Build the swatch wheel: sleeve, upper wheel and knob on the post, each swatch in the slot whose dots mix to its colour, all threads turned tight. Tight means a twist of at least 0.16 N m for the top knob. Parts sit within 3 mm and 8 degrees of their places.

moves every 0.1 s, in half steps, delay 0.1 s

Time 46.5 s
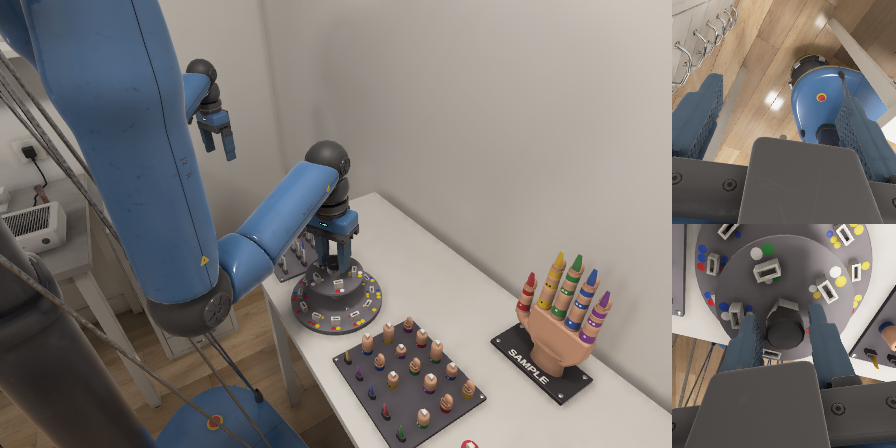C536 R496634406500600500595500468039e456584338 L410623521500600500577500436093e390580445

R499500498500384500500
R500500500500384500500
R500500500500384500500
R500500500500384500500
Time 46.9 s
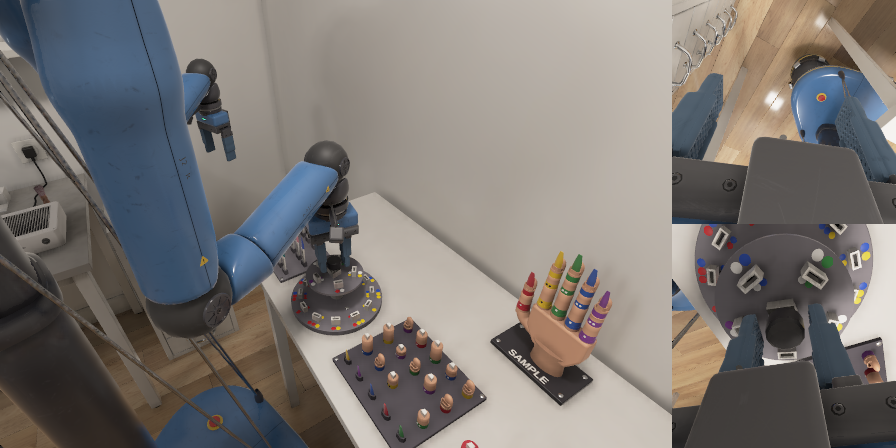C536 R496634406500600500585500553039e456584337 L410623521500600500577500436093e390580445

R500500500500384500500
R500498500500382500500
R500498500500384500500
R500500500500384500500
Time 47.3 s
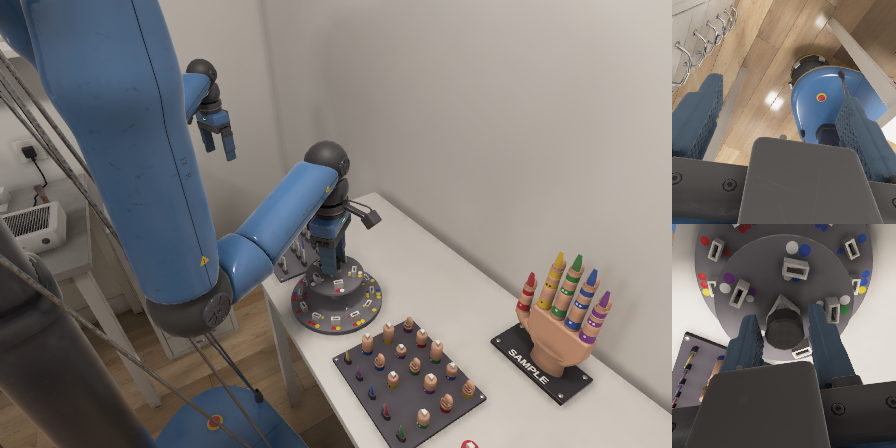C536 R496634406500600500512500599039e456584337 L410623521500600500577500436093e390580445

R500500500500386500500
R500500500500408500500
R500500500501436502461
R500500500501466502500
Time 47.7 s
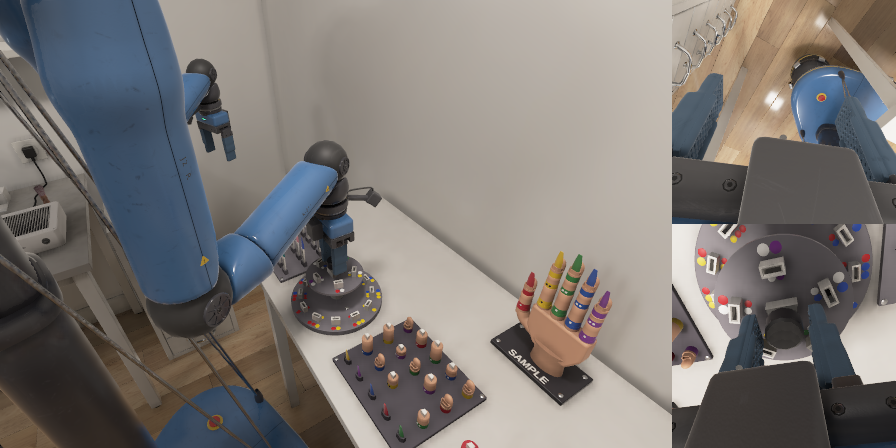C536 R496634406500600500441500581039e456584337 L410623521500600500577500436093e390580445

R500498500500488500500
hold
hold
hold
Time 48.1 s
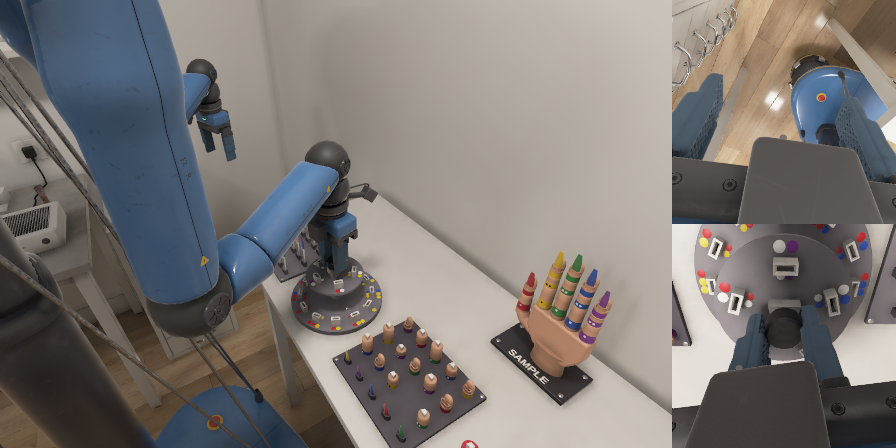C536 R496634406500600500433500574029e456584338 L410623521500600500577500436093e390580445

R500498500500502500500
R500498500500524500500
R500498500500554500500
R500498500500582500500
R500500500499604498500
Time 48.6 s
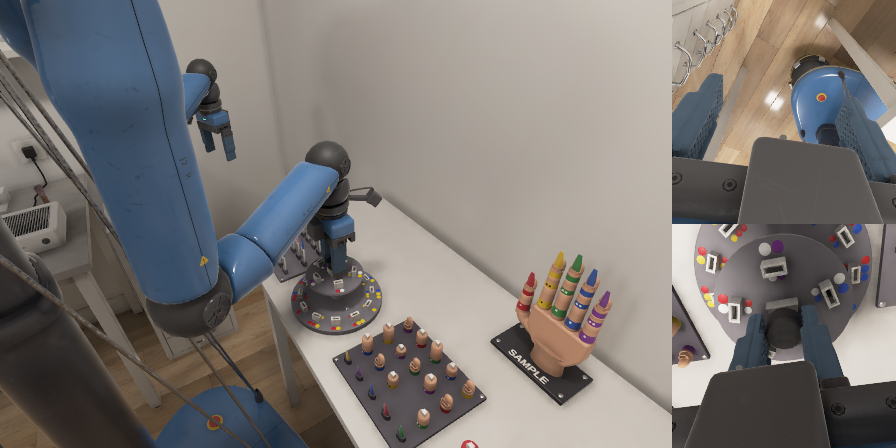C536 R496634406500600500465500594029e456584337 L410623521500600500577500436093e390580445

R500500500499614498500
R500500500500616500500
R500500500500616500500
R500500500500616500500
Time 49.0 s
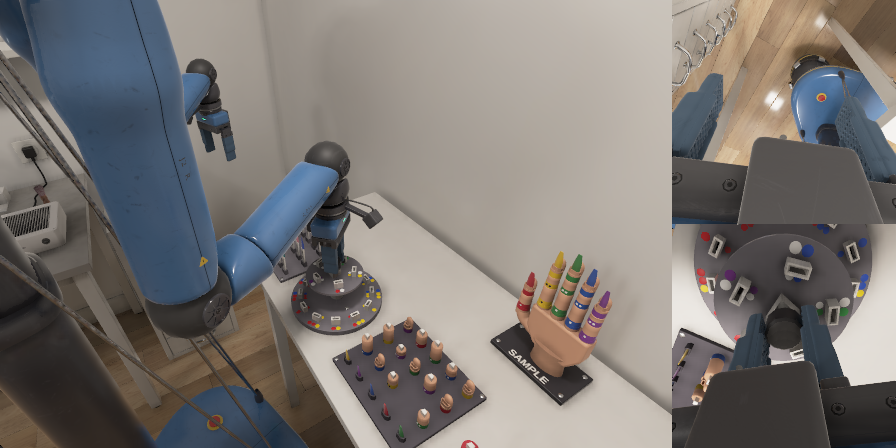C536 R496634406500600500549500587029e456584337 L410623521500600500577500436093e390580445

R500500500500616500500
R500500500500618500500
R500500500500618500500
R500500500500616500500
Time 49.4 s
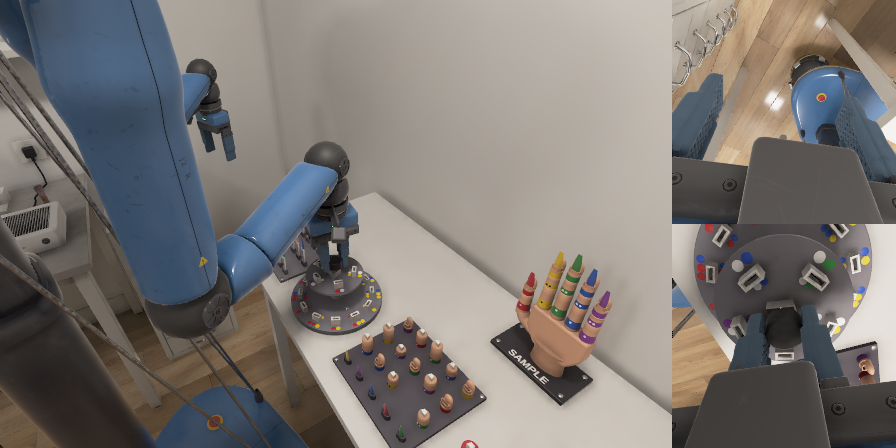C536 R496635406500600500599500516029e456584337 L410623520500600500577500436093e390580445

R500500500500616500500
R500500500500616500500
R500500500500616500500
R500500500500618500500
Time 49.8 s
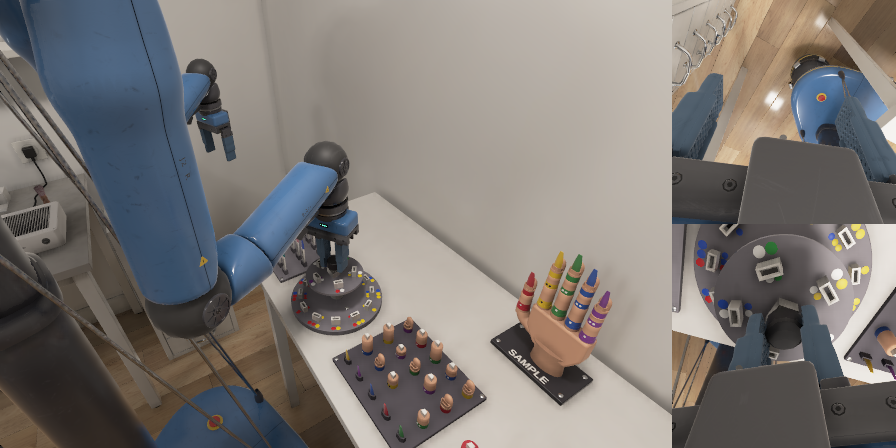C536 R496635406500600500575500434029e456584337 L410623521500600500577500436093e390580445

R500500500500616500500
R500500500500616500500
R500500500500616500500
R500500500500616500500
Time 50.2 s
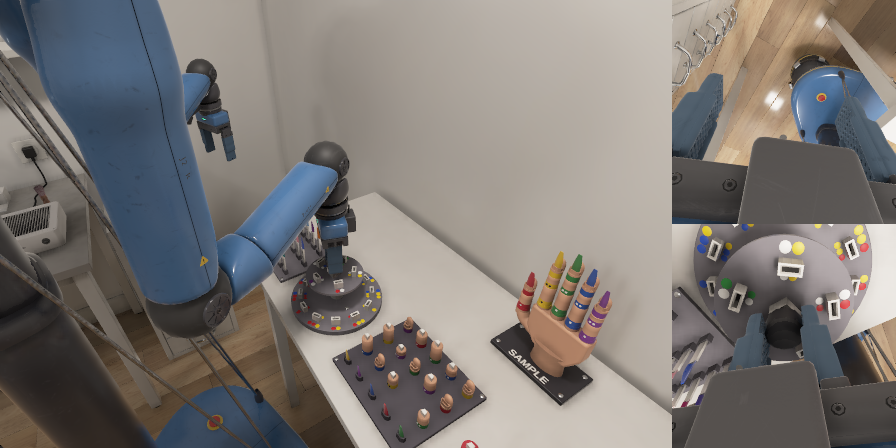C536 R496635406500600500497500400029e456584337 L410623521500600500577500436093e390580445

R500500500500618500500
R500500500500618500500
R500500500500616500500
R500500500500616500500
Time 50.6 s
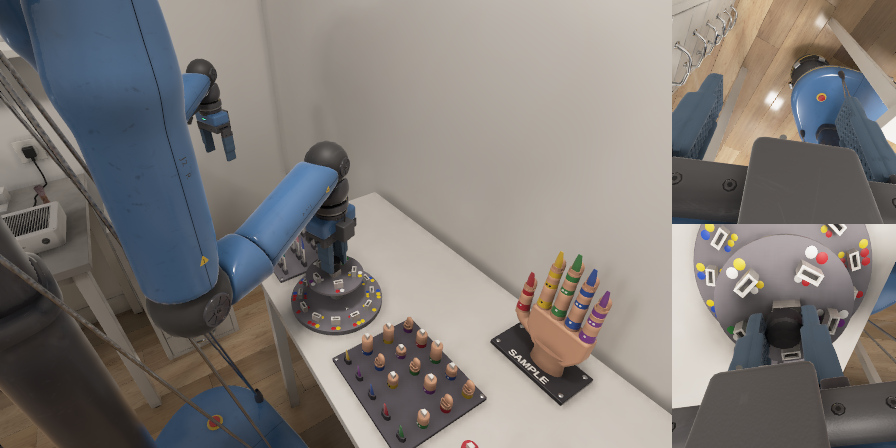C536 R496635406500600500420500439029e456584337 L410623521500600500577500436093e390580445

R500500500500616500500
R500500500500614500500
R500500500500592500500
R500500500500564500500
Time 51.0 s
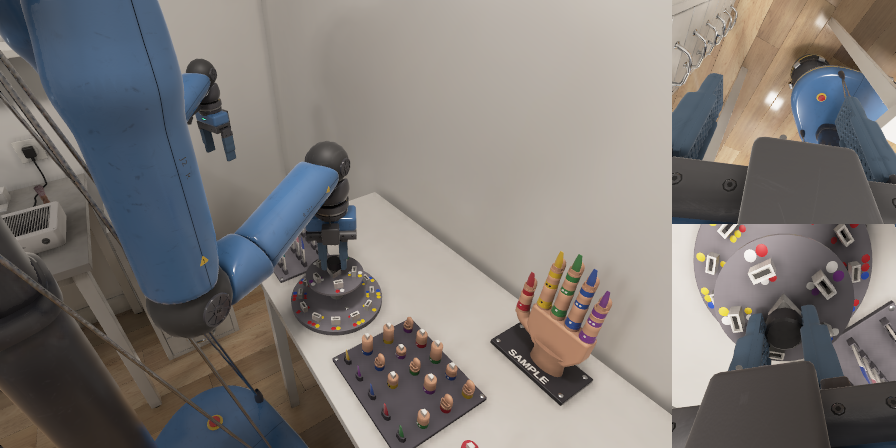C536 R496635406500600500401500516029e456584337 L410623521500600500577500436093e390580445

R500500500500536500500
hold
hold
R500500500500500500510
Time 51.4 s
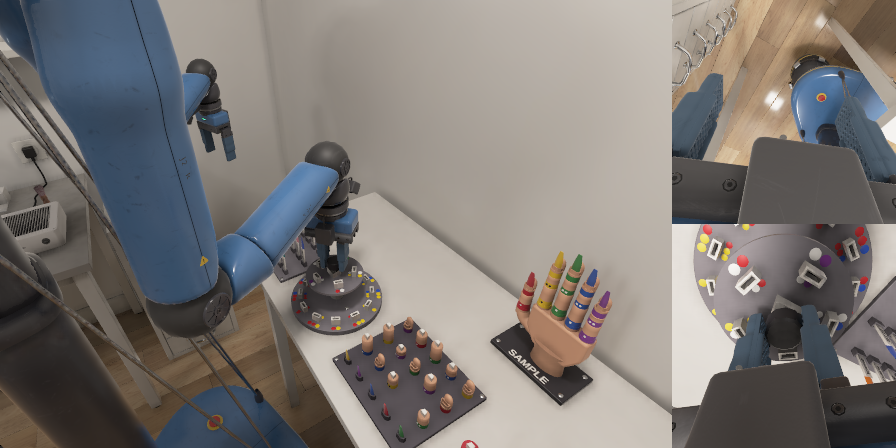C536 R496635406500600500405500531029e456584337 L410623521500600500577500436093e390580445

hold
hold
hold
R500500500500498500500
R499498498500476500500
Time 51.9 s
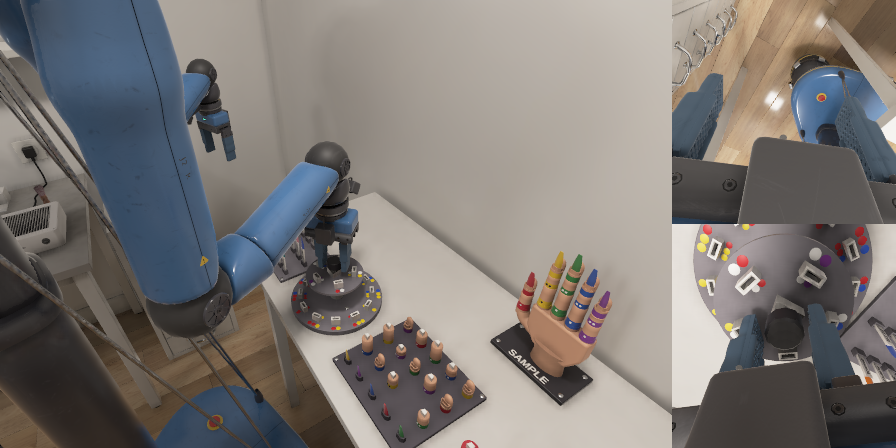C536 R496635406500600500405500531039e456584337 L410623521500600500577500436093e390580445

R499498498500446500500
R500500500500418500500
R500500500500396500500
R500500500500386500500
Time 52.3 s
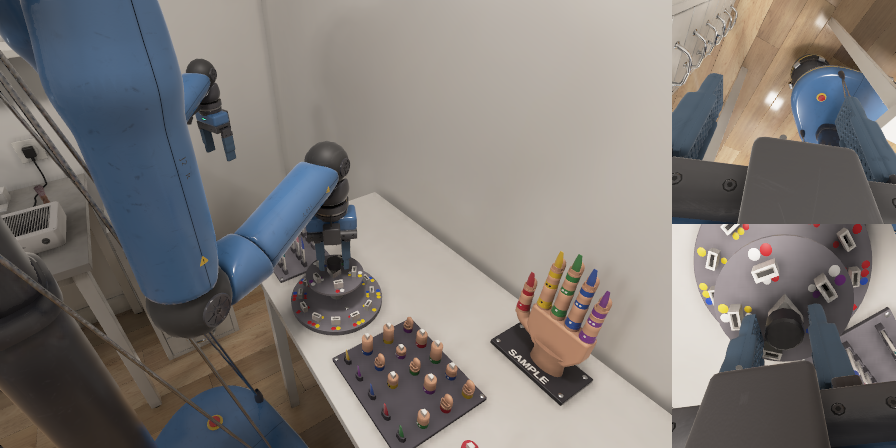C536 R496635406500600500404500473039e456584337 L410623521500600500577500436093e390580445

R500500500500384500500
R500500500500384500500
R500498500500384500500
R500498500500384500500
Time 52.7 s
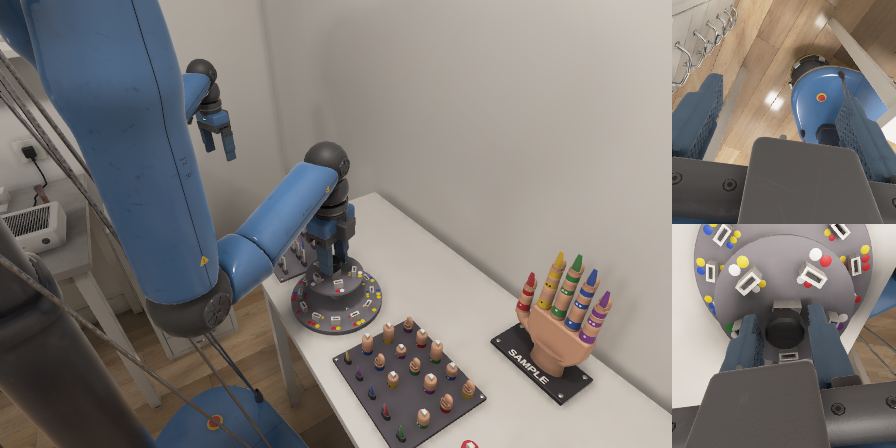C536 R496635406500600500459500409039e456584337 L410623521500600500577500436093e390580445

R500500500500384500500
R500500500500384500500
R499500498500382500500
R500500500500382500500
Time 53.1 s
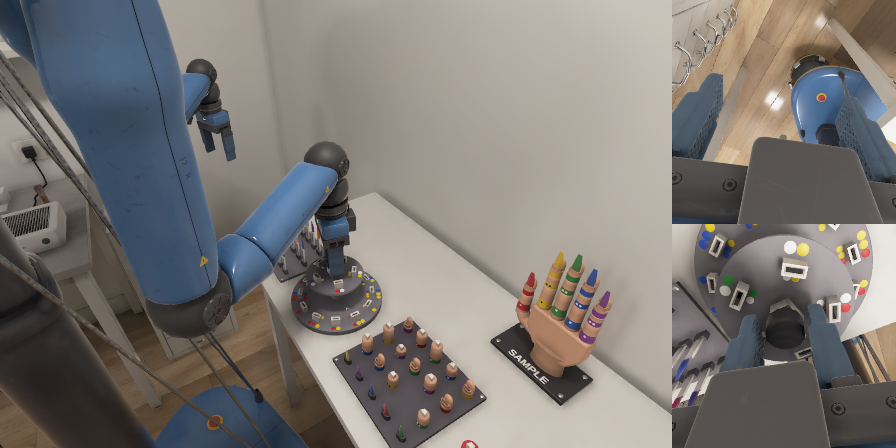C536 R496635406500600500545500411039e456584337 L410623521500600500577500436093e390580445

R500500500500384500500
R500500500500384500500
R500500500498384501500
R500500500498384501500
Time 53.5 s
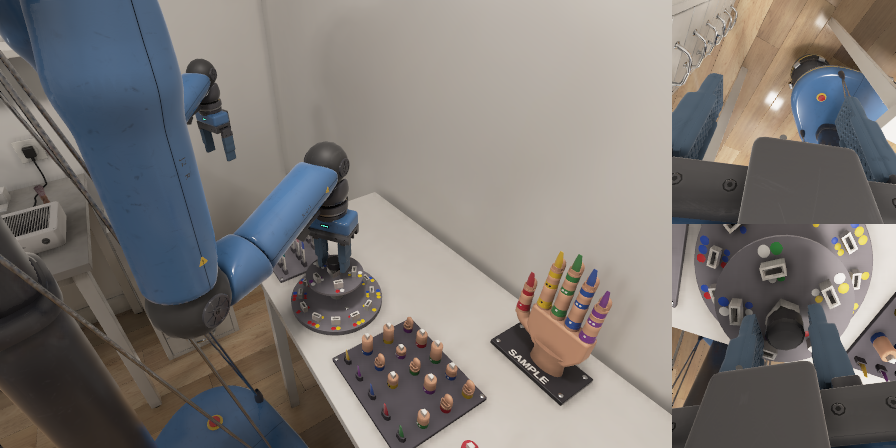C536 R496635406500600500598500478039e456584337 L410623521500600500577500436093e390580445

R500498500500384500500
R500498500500384500500
R499500498500384500500
R500500500500384500500
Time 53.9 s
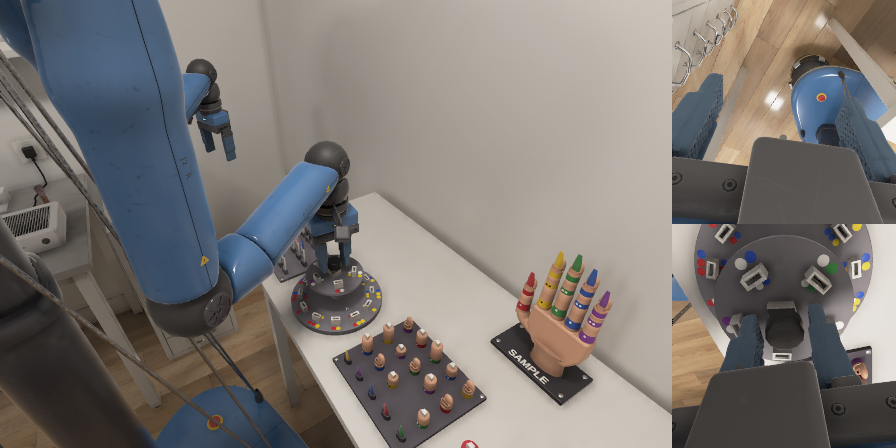C536 R496635406500600500578500562039e456584337 L410623521500600500577500436093e390580445

R500500500500384500500
R500500500500382500500
R500500500500382500500
R500498500500384500500
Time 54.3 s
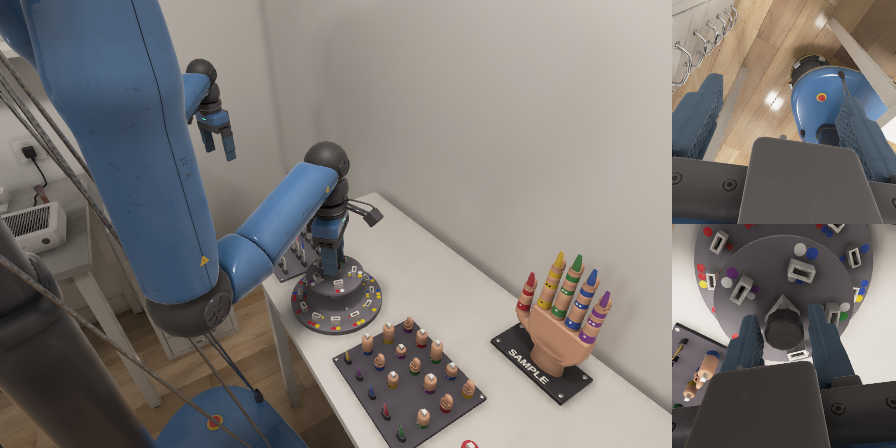C536 R496635406500600500501500600039e456584337 L410623521500600500577500436093e390580445

R500498500500386500500
R502500499501408502500
R502500499501438502461
R500500500500466500500
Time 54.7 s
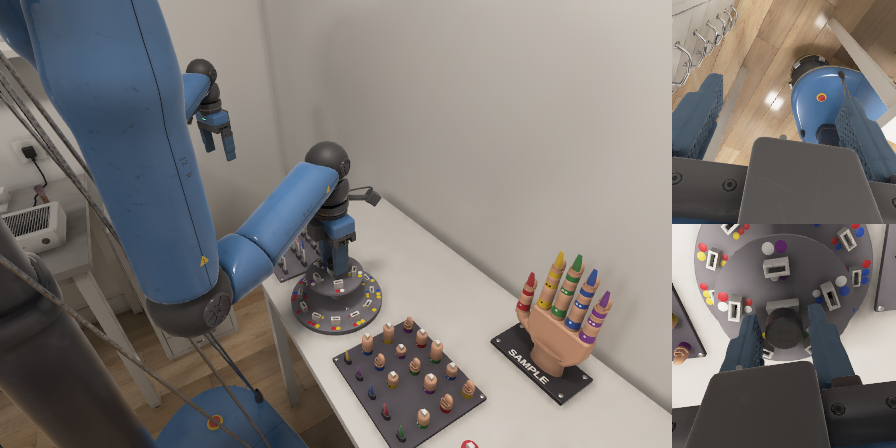C536 R496635406500600500438500578039e456584338 L410623521500600500577500436093e390580445

hold
hold
hold
R499500498500524500500
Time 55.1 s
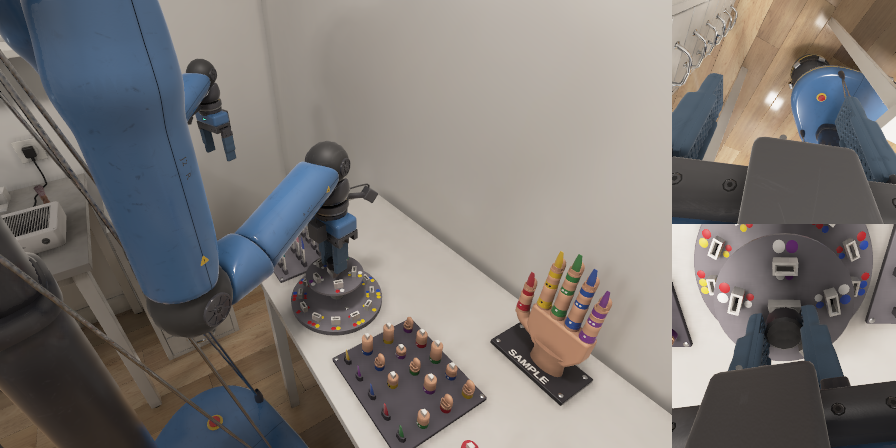C536 R496635406500600500433500575029e456584338 L410623521500600500577500436093e390580445

R499500498500554500500
R499500498500582500500
R499500498500604500500
R499500498500614500500
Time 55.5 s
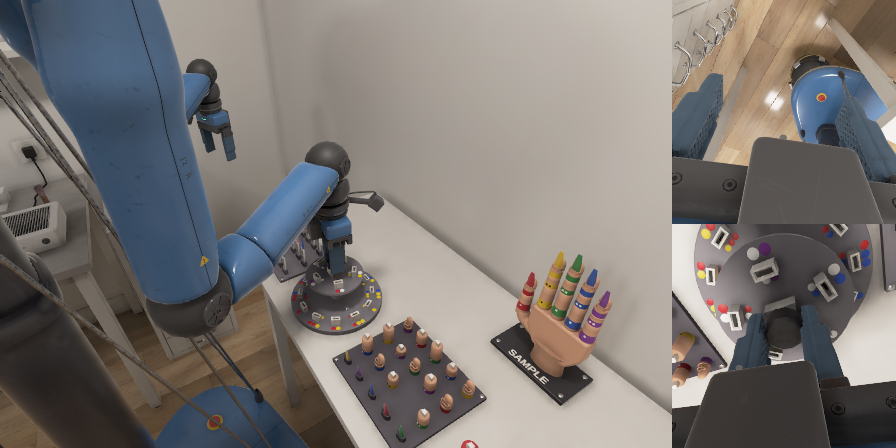C536 R496635406500600500486500599029e456584337 L410623521500600500577500436093e390580445

R500500500500616500500
R500500500500616500500
R500500500500618500500
R500500500500616500500
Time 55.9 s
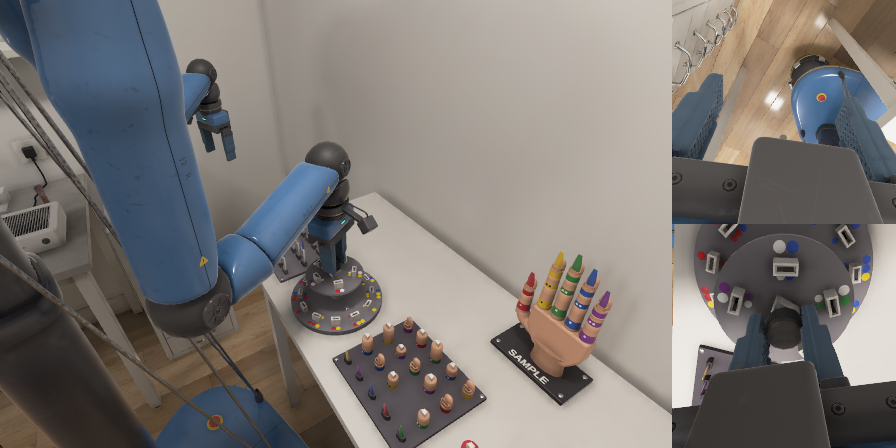C536 R496635406500600500568500574029e456584337 L410623520500600500577500436093e390580445

R500500500500616500500
R500500500500616500500
R500500500500616500500
R500500500500618500500
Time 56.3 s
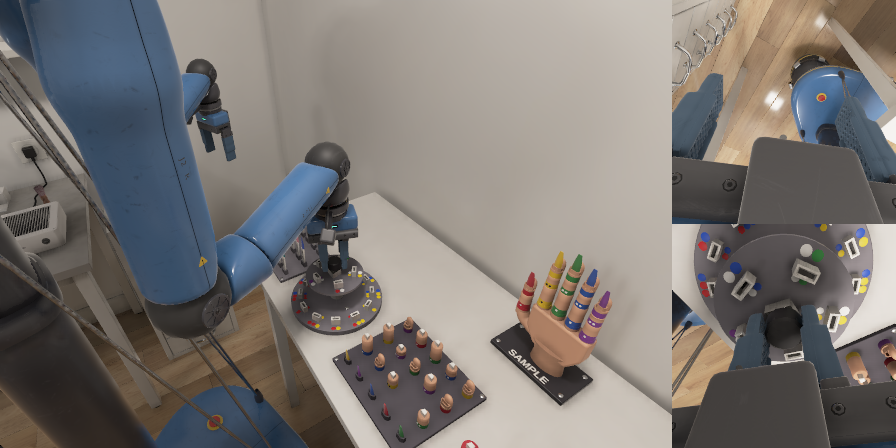C536 R496635406500600500600500494029e456584337 L410623521500600500577500436093e390580445

R500500500500616500500
R500500500500616500500
R500500500500618500500
R500500500500616500500
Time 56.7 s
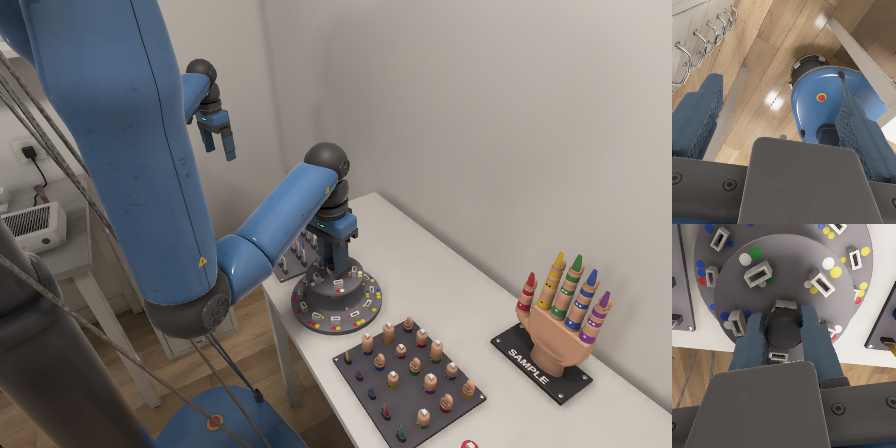C536 R496635406500600500558500419029e456584337 L410623521500600500577500436093e390580445

R500500500500616500500
R500500500500616500500
R502500499500616500500
R502500499500616500500
